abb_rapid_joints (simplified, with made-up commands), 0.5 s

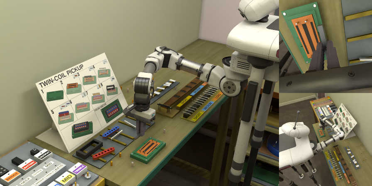R joints 0 98 -86 112 -81 91 23, 491 382 83, 0 0 -100, 100 0 0, 7. Torso joints 661. Base. Camera -175 1440 910, 48 -75 -45, -83 -55 3
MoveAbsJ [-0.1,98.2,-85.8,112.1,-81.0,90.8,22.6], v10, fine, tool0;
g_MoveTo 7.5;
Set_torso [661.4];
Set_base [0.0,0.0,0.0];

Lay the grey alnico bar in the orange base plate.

MoveAbsJ [-2.5,95.5,-89.3,117.3,-84.7,88.1,29.8], v150, fine, tool0;
g_MoveTo 4.7;
